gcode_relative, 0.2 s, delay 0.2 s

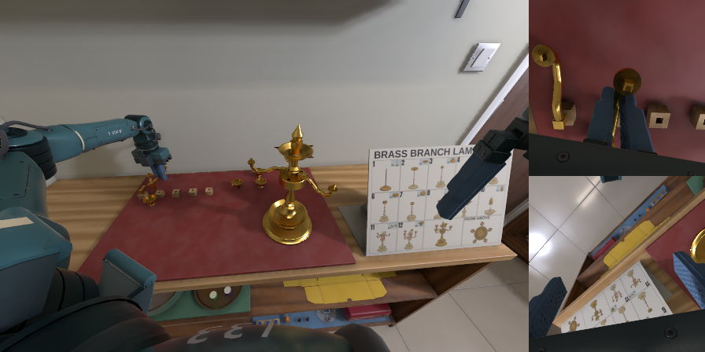R 320 -148 343, 0 0 -100, 0 100 0, 110. L 424 636 70, 0 0 -100, 34 -94 0, 9. Base. Head 26 37. Camera 108 38 488, 72 35 -60, 44 -90 0

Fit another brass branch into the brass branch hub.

T2 G91 G1 X-6.7 Y-26.5 Z11.9 A-0.2 B-1.6 C-15.9 S0.0
